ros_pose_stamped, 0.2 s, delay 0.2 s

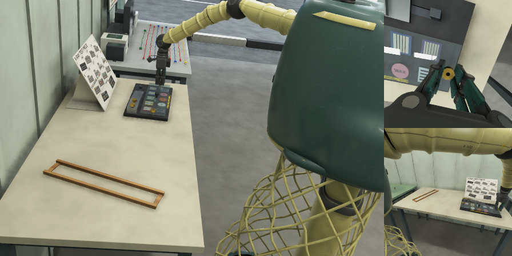R 927 -497 60, 0 0 -100, 39 -92 0, 23. Base. Camera -5 1194 835, 33 -81 -48, -89 -44 13
pose: {position: {x: 0.9266, y: -0.4971, z: 0.0603}, orientation: {x: 0.980, y: 0.197, z: -0.002, w: 0.002}}
gripper: {position: 0.0232}
base: {forward: 0.0000, left: 0.0000, turn_left: 0.000}

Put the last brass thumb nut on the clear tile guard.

pose: {position: {x: 0.9272, y: -0.4968, z: 0.0606}, orientation: {x: 0.978, y: 0.209, z: -0.003, w: 0.001}}
gripper: {position: 0.0394}
